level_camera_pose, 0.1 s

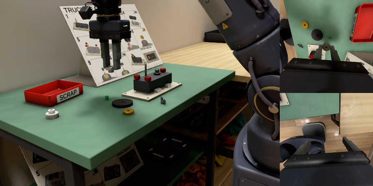R 382 46 946, 0 100 0, 62 0 78, 110. L -84 158 757, 1 100 0, -80 1 60, 28. Camera 263, -1 31 95, 100 3 0
R596511487500600500562500578110 L479540439501600500420501560028

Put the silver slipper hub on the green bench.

L471548435500600500420500560019
